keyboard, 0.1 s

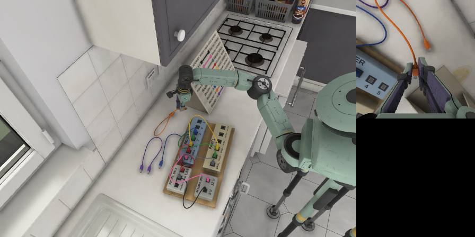R -48 1092 929, -14 99 5, -32 -9 94, 12. Base. Camera 1197, -5 79 61, 100 6 0

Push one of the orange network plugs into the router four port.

> d1 r3 k1 e3 j3 x12
